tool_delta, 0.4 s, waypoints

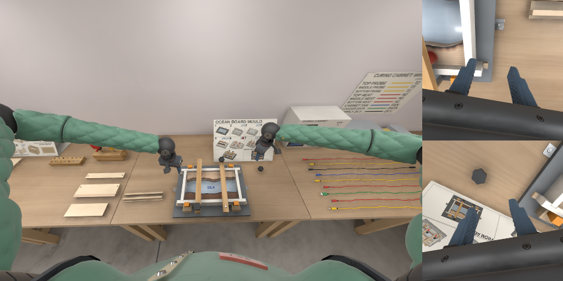R 296 685 523, 0 100 0, -73 0 -68, 50. L -210 698 430, 1 100 0, -99 1 16, 50. Base. Head 0 46. Camera 836, 0 72 69, 100 0 0

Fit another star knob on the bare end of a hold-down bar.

R564434509500500436500 L430572513499499434500 B500500500 E500499
